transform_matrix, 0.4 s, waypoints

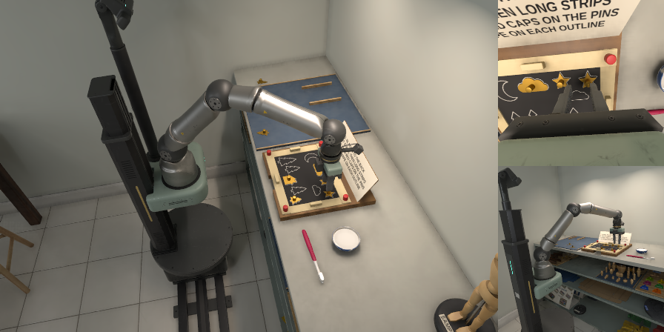R 558 -323 61, 0 0 -100, -1 -100 0, 32. Base. Camera 232 -1123 1010, 6 70 -71, 98 -16 -8
matrix: 1.000 -0.010 -0.001 0.558 -0.010 -1.000 -0.003 -0.323 -0.001 0.003 -1.000 0.061; gripper: 0.032
base: 0.000 0.000 0.000

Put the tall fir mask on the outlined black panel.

matrix: 1.000 -0.010 0.000 0.521 -0.010 -1.000 -0.001 -0.185 0.000 0.001 -1.000 0.077
